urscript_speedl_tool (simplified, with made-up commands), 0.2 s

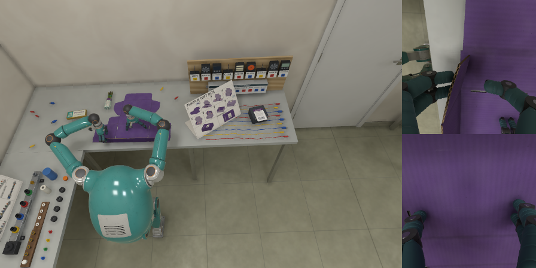R -568 1630 1143, 0 100 1, -100 0 -2, 126, tips 0 -76 145, 12 74 146, -12 74 146. L -775 1596 1037, 1 100 -1, -1 1 100, 40, tips 0 29 130, 12 -27 131, -12 -29 131. Base. Camera 1646, -3 83 55, 100 4 0

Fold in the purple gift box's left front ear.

right: speedl(in_tool([0.000, 0.000, 0.000, 0.00, 0.00, 0.00]), a=5)
right: rq_move(17)
right: set_thumb([0.000, 0.000, 0.000])
right: set_index([0.000, 0.000, 0.000])
right: set_middle([0.000, 0.003, 0.005])
left: speedl(in_tool([-0.079, 0.145, -0.008, 0.00, 0.00, 0.00]), a=5)
left: rq_move(175)
left: set_thumb([0.000, 0.000, 0.000])
left: set_index([0.000, 0.000, 0.000])
left: set_middle([0.000, 0.000, 0.000])
set_base([0.000, 0.000, 0.00])
